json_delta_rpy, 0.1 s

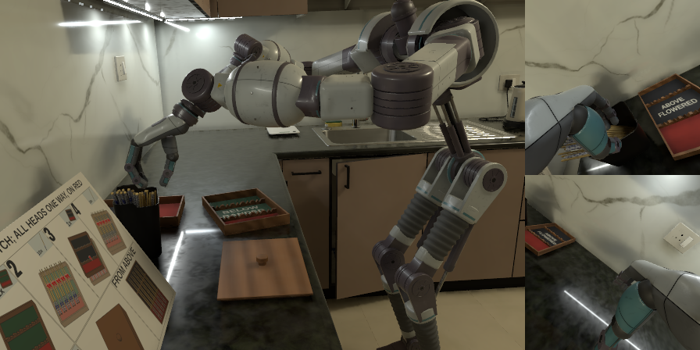R 676 -332 1067, 0 0 -100, 100 0 0, 119, tips 21 -14 152, 30 130 154, 6 130 155. L 906 290 985, 11 1 -99, -99 -4 -11, 26, tips 21 -34 153, 33 -81 154, 9 -81 155. Base. Camera 814 1361 1284, -16 -95 -28, -98 18 -4

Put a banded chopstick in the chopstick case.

{"left": {"position": {"x": 0.0, "y": -0.2, "z": 7.6}}}
